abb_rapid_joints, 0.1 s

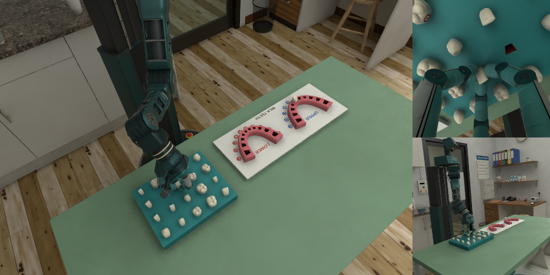R joints 58 21 92 33 -89 130, 367 -351 46, 0 0 -100, -100 3 0, 12, tips 0 -14 152, 12 7 152, -12 7 152. Torso joints 716. Base. Camera 702 -605 776, -39 48 -78, 83 56 -7
MoveAbsJ [58.4,21.3,92.0,32.7,-88.9,129.8], vmax, fine, tool0;
g_MoveTo 11.5;
Set_thumb [0.0,-14.1,152.0];
Set_index [12.3,7.1,151.6];
Set_middle [-12.1,7.0,151.8];
Set_torso [716.0];
Set_base [0.0,0.0,0.0];

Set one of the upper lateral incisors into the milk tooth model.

MoveAbsJ [58.2,22.3,94.7,32.8,-92.0,131.7], vmax, fine, tool0;
g_MoveTo 0.0;
Set_thumb [0.0,-8.1,149.0];
Set_index [5.0,2.5,147.8];
Set_middle [-4.7,2.4,147.8];
